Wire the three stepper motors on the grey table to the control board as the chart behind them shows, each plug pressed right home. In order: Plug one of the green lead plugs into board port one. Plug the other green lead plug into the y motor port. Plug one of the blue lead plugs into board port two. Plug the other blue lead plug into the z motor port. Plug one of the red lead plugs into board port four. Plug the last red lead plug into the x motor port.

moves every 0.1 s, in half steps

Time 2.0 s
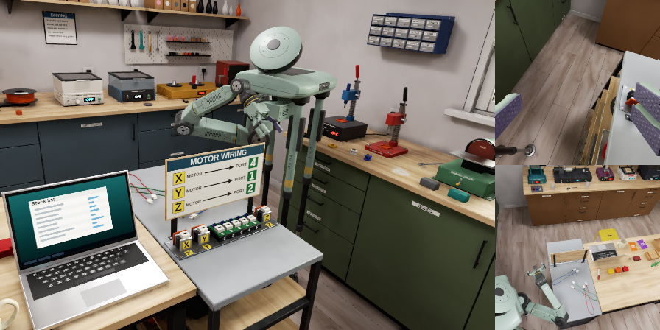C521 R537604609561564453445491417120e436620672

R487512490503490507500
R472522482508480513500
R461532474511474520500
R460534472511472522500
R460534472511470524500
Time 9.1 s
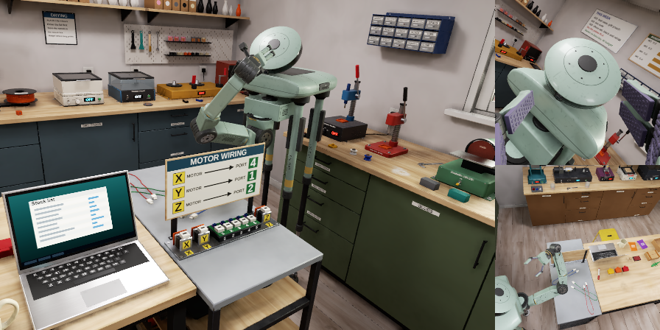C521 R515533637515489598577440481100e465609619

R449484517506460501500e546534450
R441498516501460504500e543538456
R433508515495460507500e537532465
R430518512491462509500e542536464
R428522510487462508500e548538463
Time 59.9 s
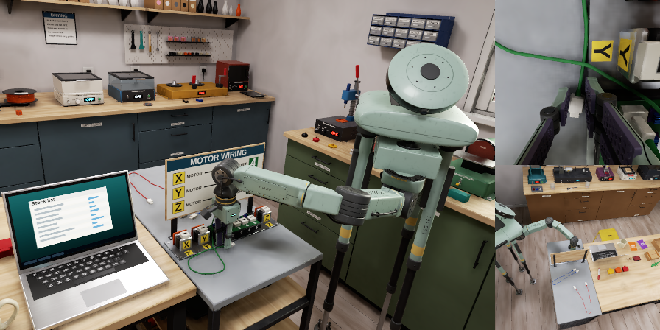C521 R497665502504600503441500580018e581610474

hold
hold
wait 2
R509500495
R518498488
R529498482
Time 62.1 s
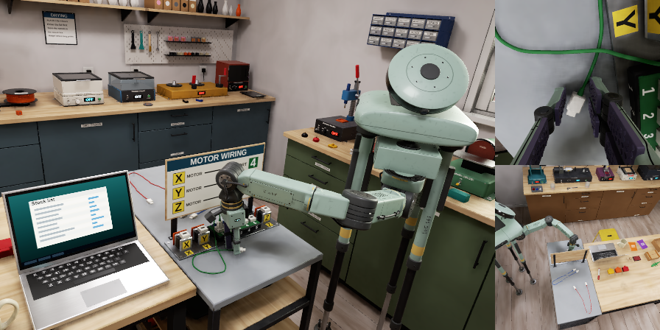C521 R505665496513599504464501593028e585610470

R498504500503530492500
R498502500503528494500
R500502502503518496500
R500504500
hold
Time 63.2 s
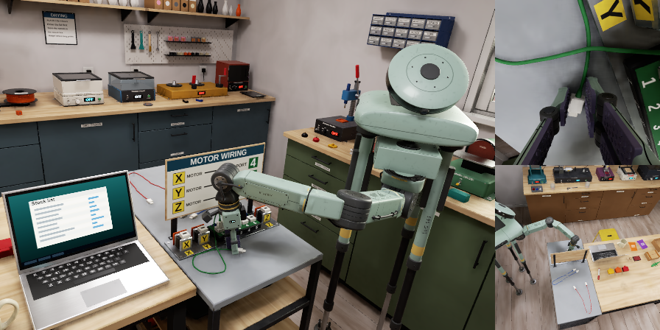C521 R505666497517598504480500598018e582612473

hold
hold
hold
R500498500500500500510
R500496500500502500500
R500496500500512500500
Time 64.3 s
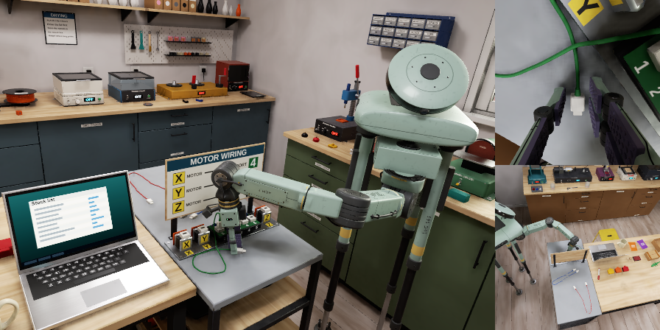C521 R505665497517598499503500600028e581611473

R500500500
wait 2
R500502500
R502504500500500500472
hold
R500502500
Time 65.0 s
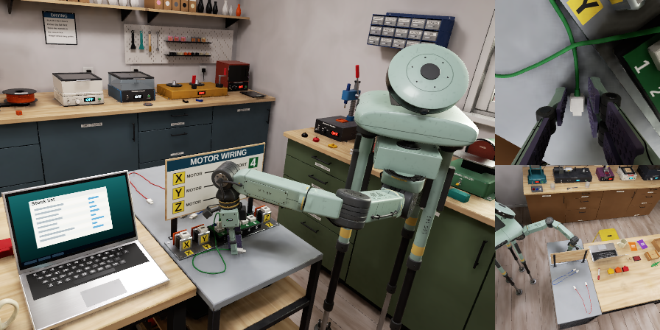C521 R505666497517598499503500600021e582612473

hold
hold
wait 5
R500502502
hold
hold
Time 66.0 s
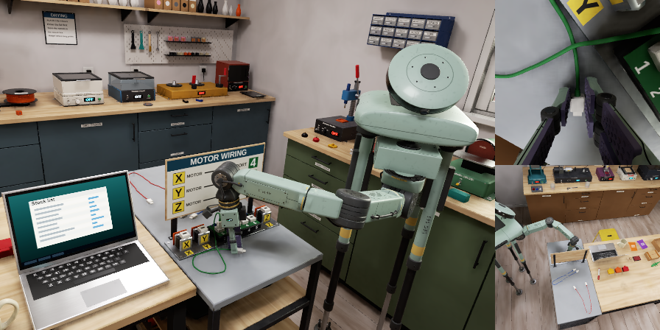C521 R505666497517598499503500600017e581612473

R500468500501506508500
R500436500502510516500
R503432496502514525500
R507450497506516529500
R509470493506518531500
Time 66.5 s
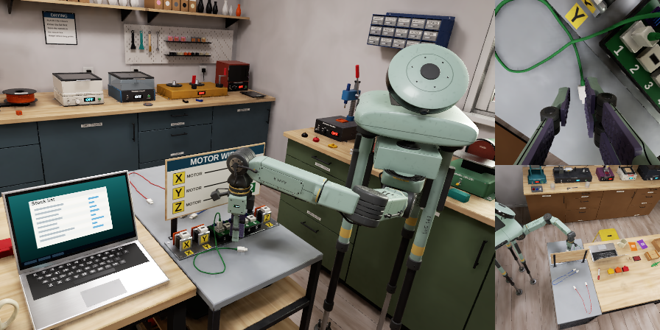C521 R506653497498600501514500599016e590606468

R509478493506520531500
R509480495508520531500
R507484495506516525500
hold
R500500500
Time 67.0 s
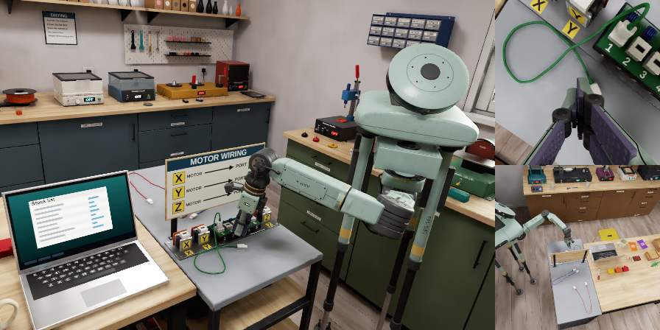C521 R508649496479598506527500596000e603608459

hold
hold
R497500504499492494540
R495500507498482486540
R492500511497476481540
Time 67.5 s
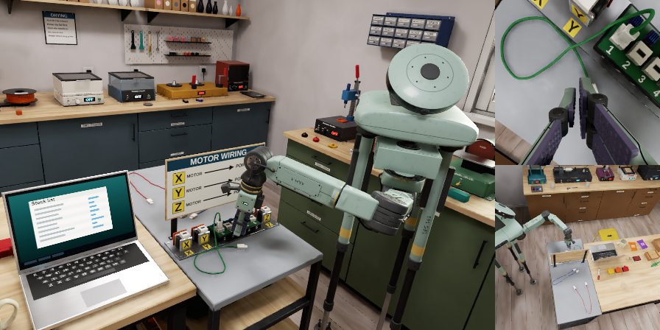C521 R507650497485599504518499598008e600606461

R492502511497474479540
R492502511497472479540
R492502511499472478500
R492502511499472478500
R492502511501474480500
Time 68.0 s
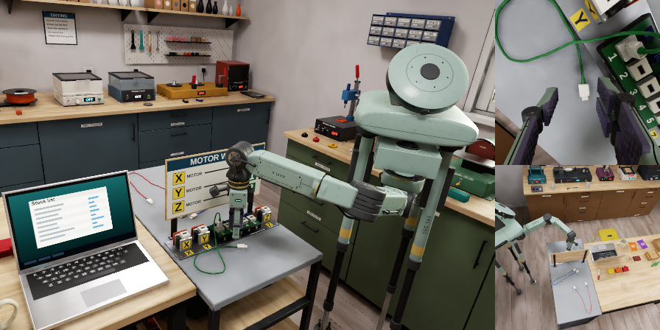C521 R505650500504600501493499600051e588603470

R492502511501474480500
R493502509501476482500
R495502507500482486500
R497502506501488490500
hold
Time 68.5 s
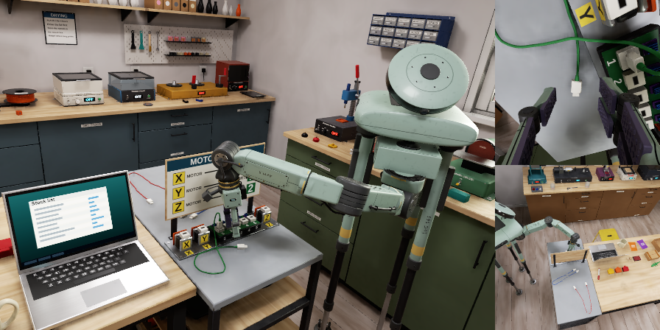C521 R504651501517598504477500597051e580604477

R498500502500498498500
R500500500
hold
hold
hold
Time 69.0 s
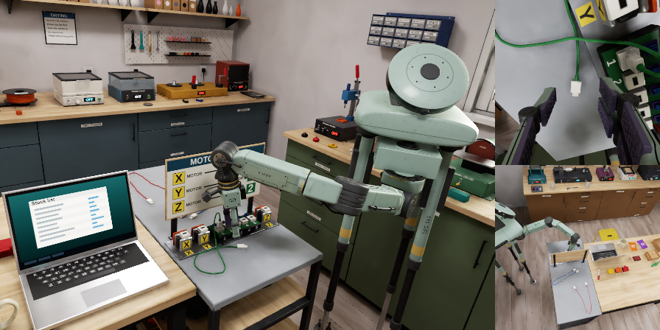C521 R503651502517598504476500597051e580604478

R504518501500504502472
R506536501500508502500
R510548499500510500500
R510550501500510500500
R508544501
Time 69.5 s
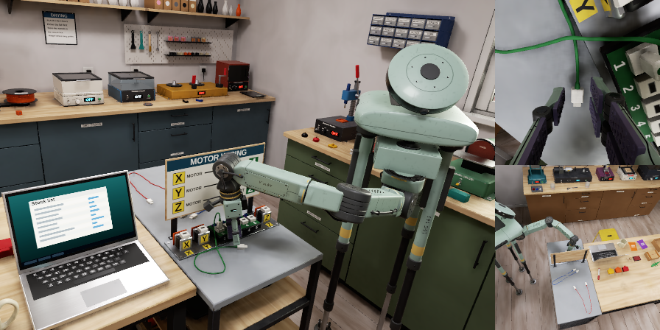C521 R505661502517599503483500599026e581608475

R506534501500504500500
R504524501
R504520501
hold
hold
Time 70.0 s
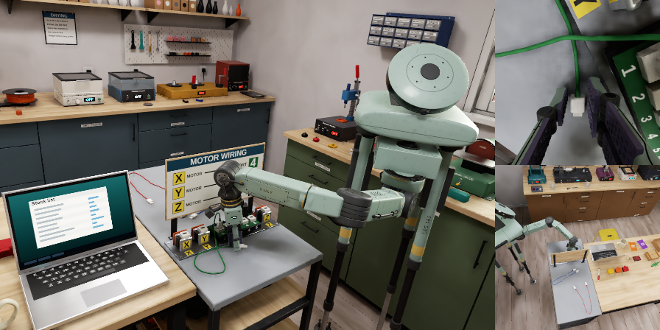C521 R506666502517599502485500599023e582611473

R500502500
R500502500500500500476
hold
hold
hold
hold
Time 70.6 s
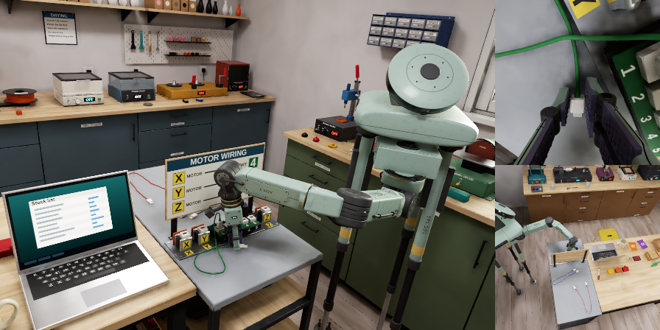C521 R506666502517599503485500599017e582611473

hold
hold
hold
R500464498499504508500
R500432498497510518500
R505428497498518528500
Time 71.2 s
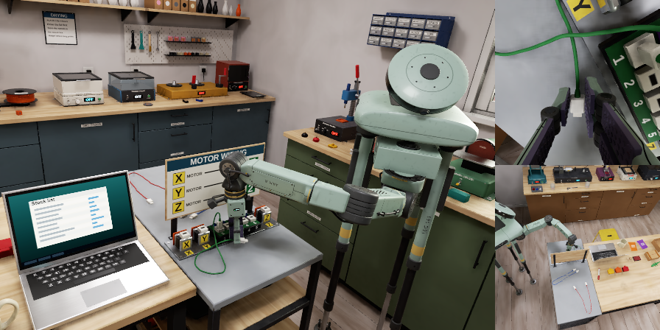C521 R506657502508600501489500599017e585607472

R507454495500522530500
R507472491500522530500
R509478491502522531500
R511480492502524531500
R512480490504524531500
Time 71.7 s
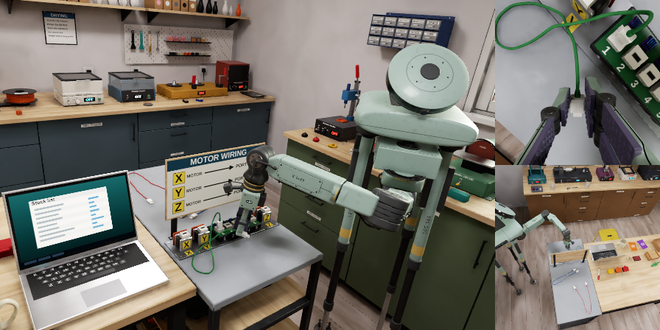C521 R509650499480598502511500599017e600604461

R510480489506524531500
R511480492508524531500
R511482492508522531500
R511482492508522531500
R511480492510524532500
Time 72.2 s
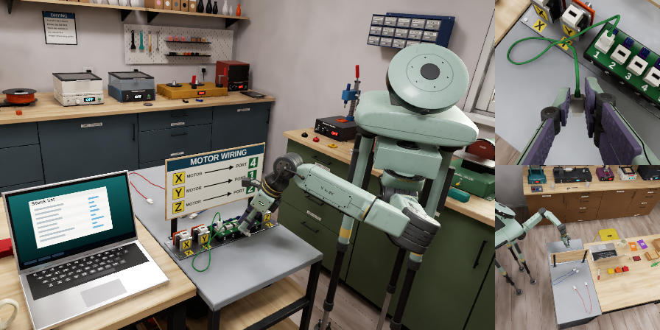C521 R512645497455588515531500595017e617612452

R511480492512524530500
R511480492512524528500
R511480494512524528500
R507482497514522528500
R500486500516522529500
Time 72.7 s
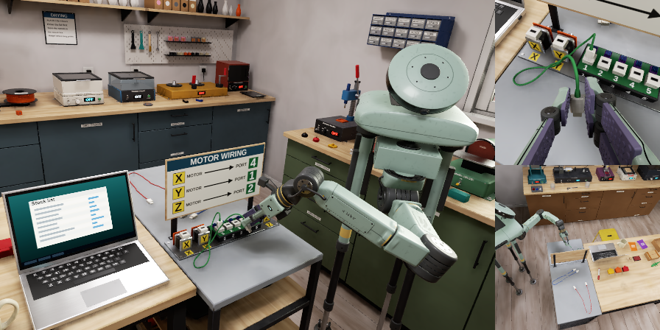C521 R514639496439571535550500586017e630628447

R491488505518522529500
R487490508520522527500
R484492512520520527500
R484494514520520527500
R482492514523520526500
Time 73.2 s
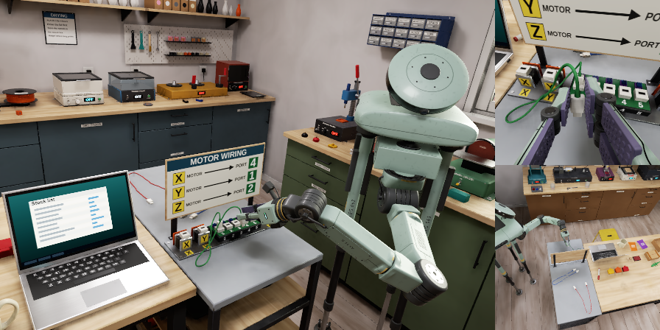C521 R511637498433547558566500575017e630649448

R482492512525522524500
R484492512523520524500
R478494513523520524500
R453502515521518519500
R427514516516514514500
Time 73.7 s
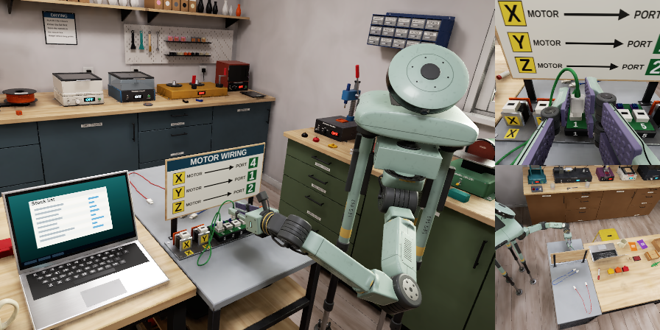C521 R502636502439521577578500562017e621666455

R411524513509506509500
R410528509
R427524503
R446520498
R462514495
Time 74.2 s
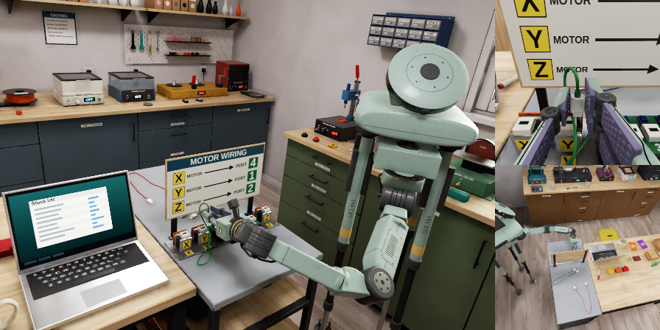C521 R484642503440517578580501561017e605666462

R475510494
R486506498
hold
hold
hold
R512502504
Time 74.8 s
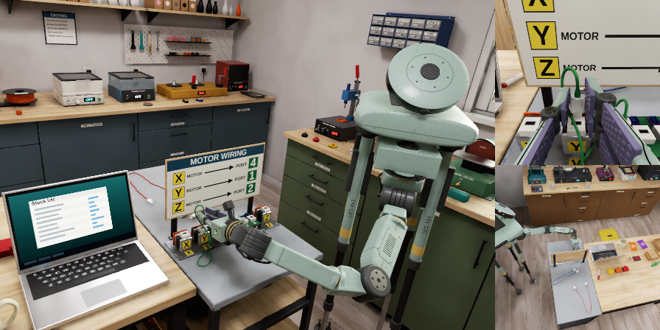C521 R481643503440517578579501561017e602665463

R521506505
R516514502502500498500
R502518498
R491514493500502500500
R484506488
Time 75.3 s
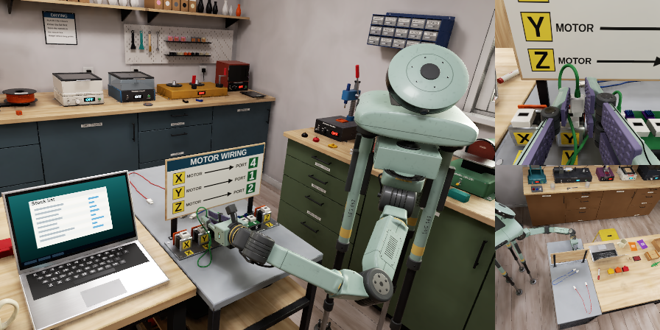C521 R483646503440517578579500561017e604668463

R480500483
R480500485
R486498488
R490498497
R499498504
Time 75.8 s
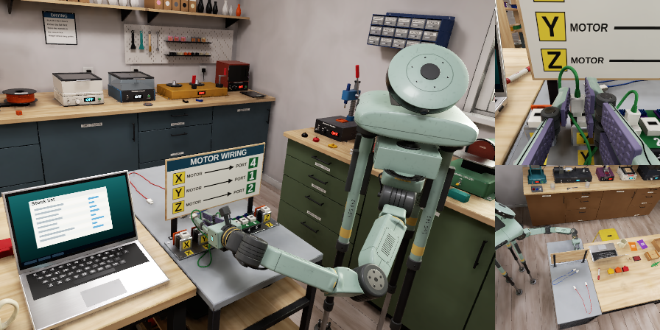C521 R479646500440517578579500561017e600665464

R508498513
R510498514
R509498509
hold
R502500502
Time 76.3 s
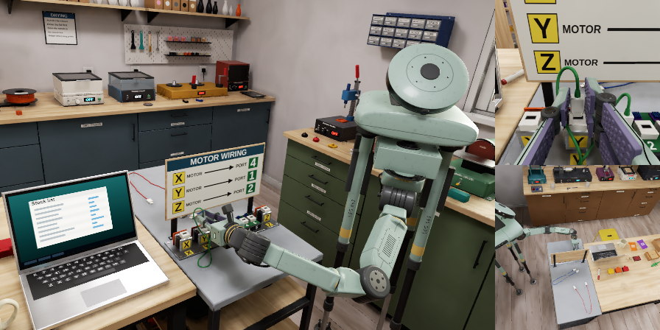C521 R481646502440517578579500561017e602666463

hold
hold
R500500500498500500500
R500502500496500499500
R500504500496500499500
R500504502
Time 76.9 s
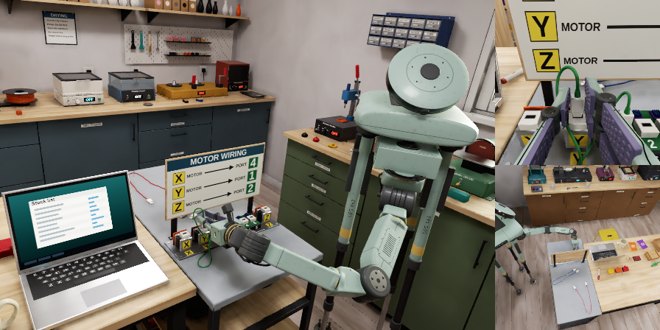C521 R481646502440519578579501561017e602666463

R498504502
R498506502
R498506502
R500508502
R500514502
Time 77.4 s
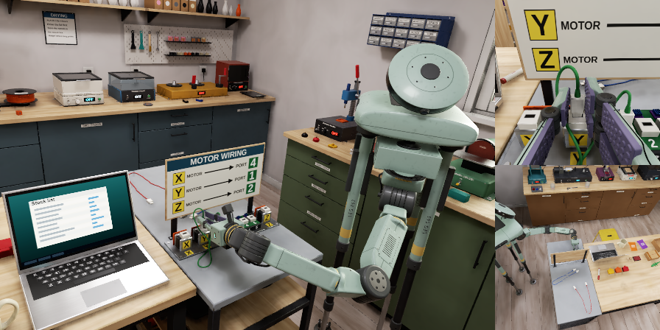C521 R481647502440518578579501561017e602666463

R500518502
R498516500
hold
hold
R498516502
R498522502
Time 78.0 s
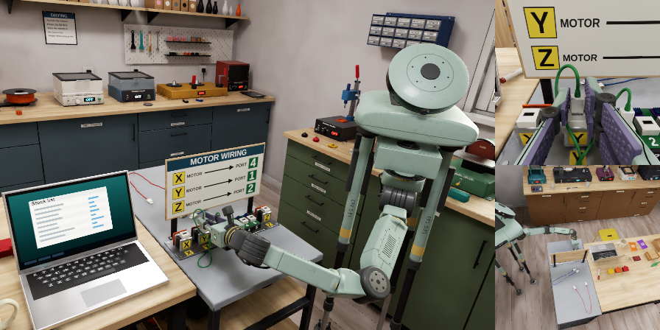C521 R481648502440518578579501561017e603667463

R498524502
R496522501
hold
hold
R498512502
R498506502
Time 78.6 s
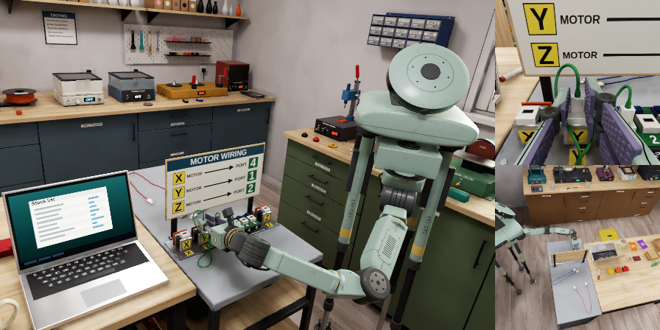C521 R481649502440517578579501561017e603668464

R498504502
R498500502
hold
hold
R498502500500500500510
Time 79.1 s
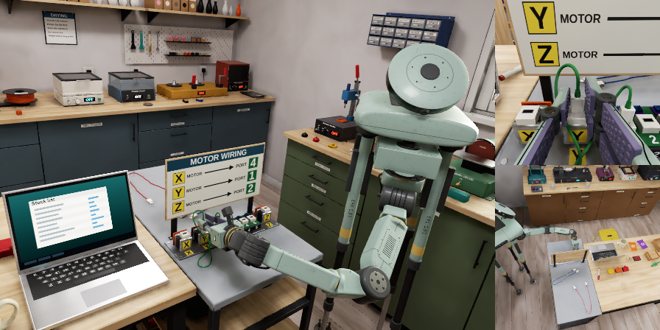C521 R481649502440519578579501561017e603667463

R500500498500500500506
R513494482
R527482466500498498540
R541466455495490493540
R547454458490482488540
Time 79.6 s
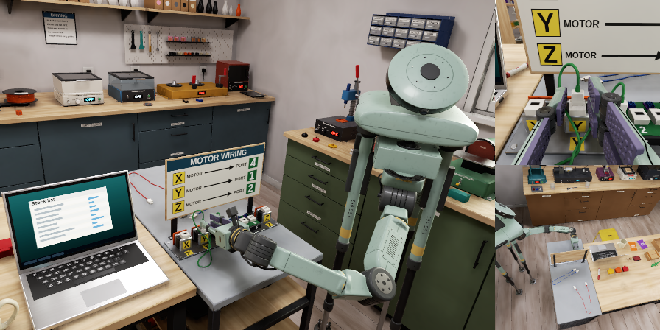C521 R486645497439521576578500563027e607665460

R546448460486476486540e558458460
R543448466484472484540
R543448468485472482540
R543450472485472480540
R543450470485472480539
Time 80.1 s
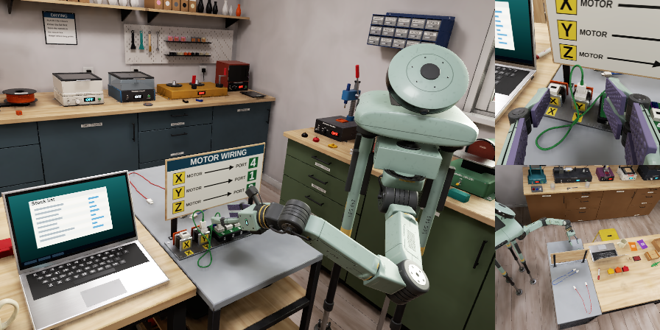C521 R497632487427540555560499580070e622649450

R545450470487472480500
R549450469487472480500
R553448471489472480500
R558450474489472480500
R564452475489470478500
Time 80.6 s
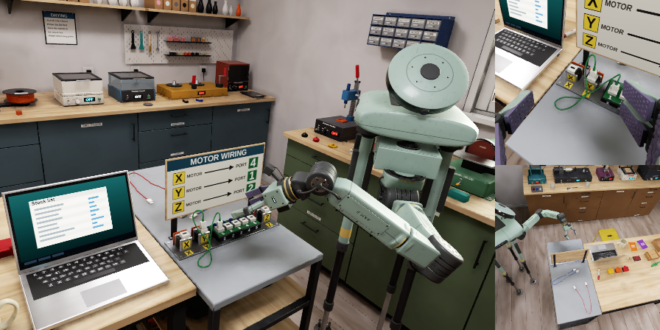C521 R510619480425558530537500593100e635626446

R572452476489470478500
R578450477489470480500
R580452477491472480500
R578454477493472479500
R580452477493470477500
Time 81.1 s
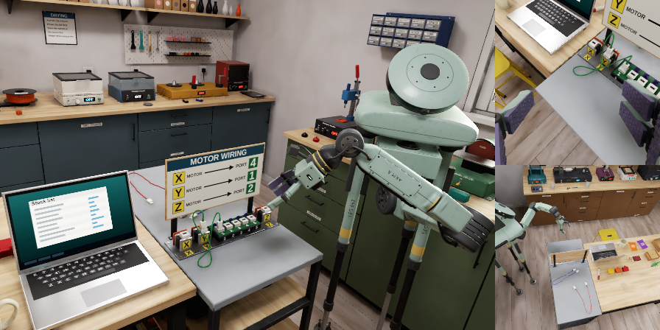C521 R530606473432573505511504599100e649604450

R580452479493470477500e536432530
R580452479495470477500e523450524
R578454477497470477500e512464518
R580452475497470477500e515456524
R578454479497472477500
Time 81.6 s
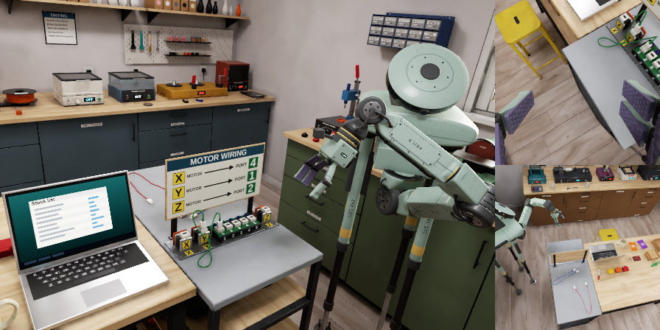C521 R551594467449585485485509598100e656591457

R573454482499472478500
R565462483501474480500
R553470485500480484500
R538478489500486488500
R521488493
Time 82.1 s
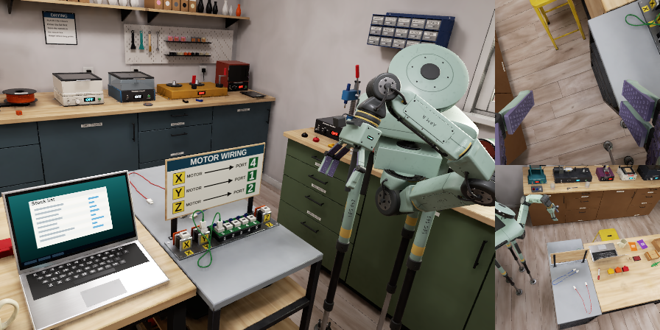C521 R567585463466591475467513593100e661580464

hold
hold
R498500500500498500500
hold
R500498500500500500500
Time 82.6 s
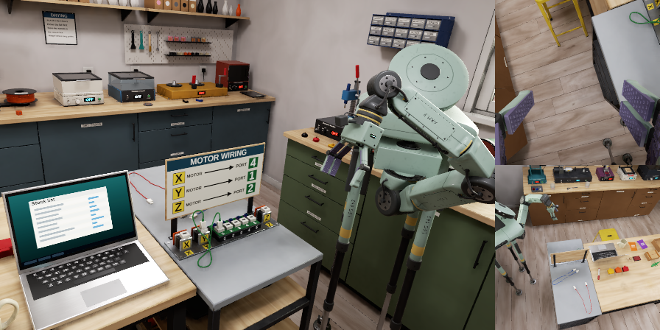C521 R568584463468591475465513593100e661579465

hold
R500500500
hold
B499499500
B498496499
B496493498
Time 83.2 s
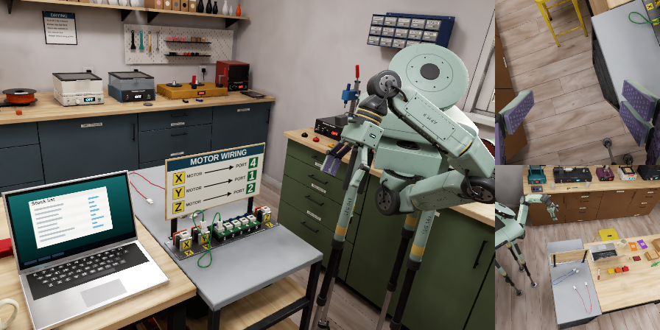C521 R567584463468591475466513593100e661579465

B495489497
B493487496
B492484496
B490481495
B489478494
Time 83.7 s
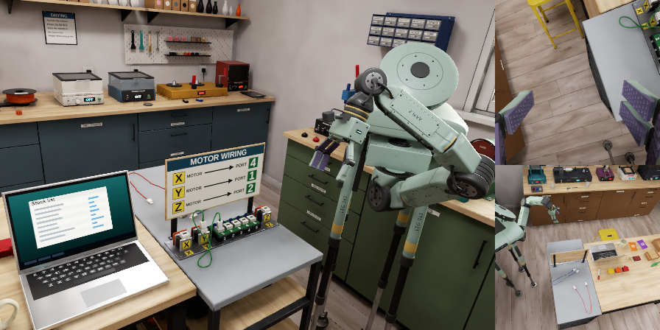C521 R560584471467591476467513594100e653579471

B488476494
B487473493
B485471492
B483469491
B482467491
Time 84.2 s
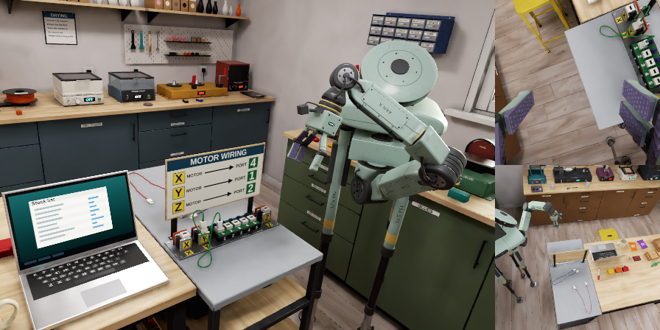C521 R545584485467591476470513594100e639579483

B482465491
B481462490
B480461490
B478459489
B478458489
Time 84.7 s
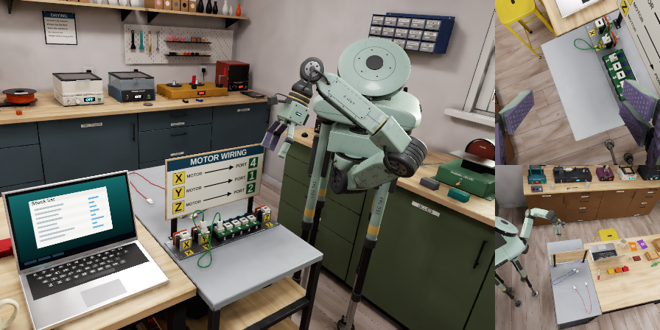C521 R526584505466591478473513595100e619579500

B477456488
B477454488
B477455488
B475453488
B475453487
